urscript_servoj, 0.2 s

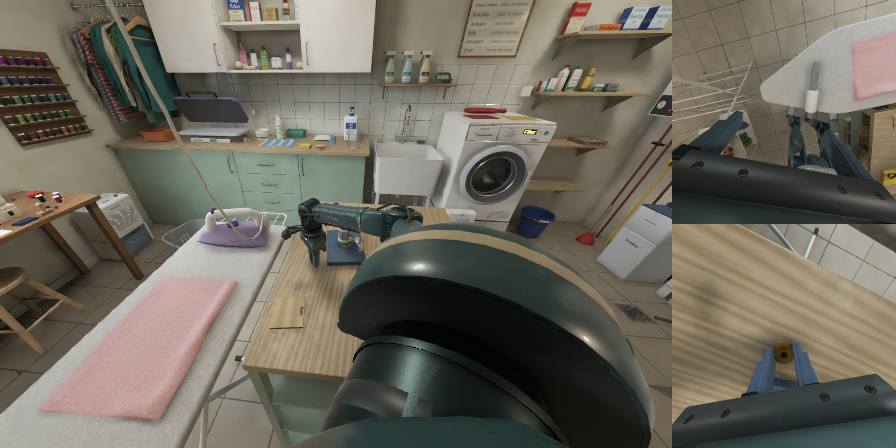R joints 44 62 -50 62 -107 79 -67, 459 -545 16, 0 0 -100, 88 -48 0, 24. L joints -24 137 37 88 132 -94 25, 436 322 427, 0 0 -100, 0 -100 0, 110. Torso joints 478. Base. Head -58 33. Camera 76 -76 566, 44 -71 -55, -85 -53 0
servoj([0.7660, 1.0857, -0.8712, 1.0838, -1.8601, 1.3757, -1.1719]) # right
rq_move(199) # right
servoj([-0.4147, 2.3850, 0.6442, 1.5445, 2.2987, -1.6436, 0.4338]) # left
rq_move(0) # left
set_torso([0.478])
set_base([0.000, 0.000, 0.0000])
set_head([-1.0168, 0.5799])

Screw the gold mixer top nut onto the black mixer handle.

servoj([0.7857, 1.1134, -0.8650, 1.1253, -1.8517, 1.4138, -1.1731]) # right
rq_move(219) # right
servoj([-0.4137, 2.3839, 0.6439, 1.5455, 2.2984, -1.6436, 0.4339]) # left
